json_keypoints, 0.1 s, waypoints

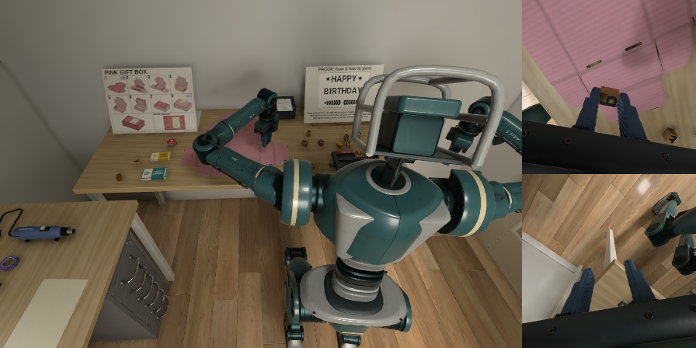R 341 -359 147, 1 0 -100, -86 50 0, 42. L 453 317 89, 0 1 -100, 87 -50 0, 25. Base. Camera -412 262 801, 69 6 -72, 8 -100 -1
{"right": {"points": [340.3, -359.5, 267.1, 367.8, -374.7, 147.2, 313.9, -343.4, 147.1]}, "left": {"points": [453.2, 316.1, 208.6, 472.6, 305.8, 88.5, 433.6, 328.3, 88.7]}, "base": [0.0, 0.0, 0.000]}

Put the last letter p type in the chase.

{"right": {"points": [340.0, -359.3, 267.4, 367.6, -374.5, 147.5, 313.8, -343.1, 147.3]}, "left": {"points": [453.0, 317.2, 209.1, 469.7, 307.9, 89.1, 436.0, 327.6, 89.2]}, "base": [-32.5, -40.9, 0.073]}
